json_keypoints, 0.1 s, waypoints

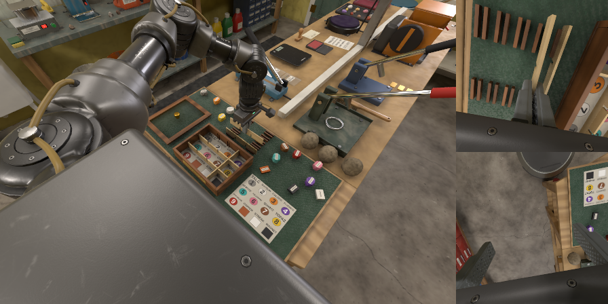R 327 -209 415, 0 0 -100, 0 100 0, 110. L 546 349 77, 0 0 -100, -100 1 0, 3. Base. Head 42 55. Camera 104 48 681, 42 38 -82, 67 -74 0
{"right": {"points": [326.4, -209.2, 535.1, 326.5, -273.9, 414.9, 326.5, -143.9, 415.3]}, "left": {"points": [546.0, 348.6, 197.0, 534.9, 349.0, 77.0, 558.0, 348.7, 77.1]}, "base": [0.0, 0.0, 0.000], "head": [0.733, 0.965]}

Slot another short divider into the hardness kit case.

{"right": {"points": [325.7, -209.6, 535.2, 325.9, -274.3, 415.0, 325.9, -144.3, 415.4]}, "left": {"points": [498.2, 357.5, 234.7, 490.0, 351.9, 114.7, 508.1, 360.6, 114.7]}, "base": [0.0, 0.0, -0.001], "head": [0.724, 0.962]}
